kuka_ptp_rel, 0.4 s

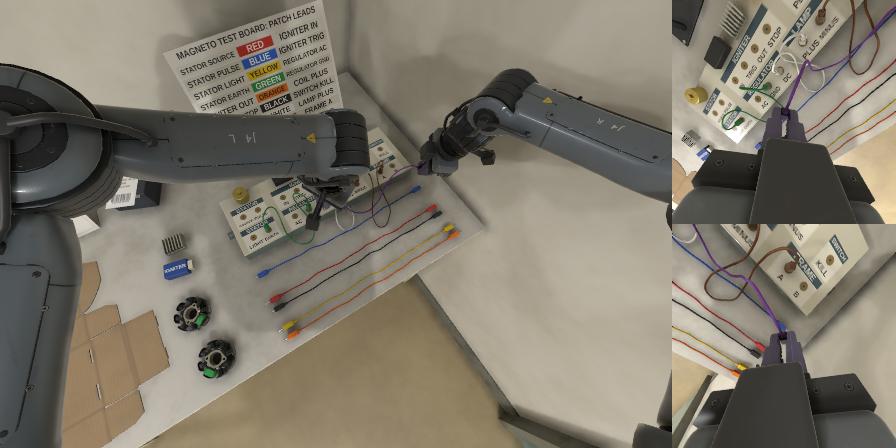R joints 97 39 -110 82 -61 1 50, 623 -255 147, 26 9 -96, 96 -13 24, 11. L joints 110 0 -121 87 -65 8 143, 528 8 172, 21 10 -97, -52 -83 -20, 11. Torso joints 427. Base. Head -3 66. Camera 219 -3 736, 40 -2 -92, -5 -100 0

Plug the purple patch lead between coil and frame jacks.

R: PTP_REL {A1 -5.90, A2 0.68, A3 5.37, A4 -7.09, A5 8.35, A6 6.58, A7 3.99}
R: GRIP(0.0)
L: PTP_REL {A1 -4.38, A2 -4.62, A3 -1.27, A4 -13.59, A5 8.03, A6 -8.20, A7 2.67}
L: GRIP(0.0)
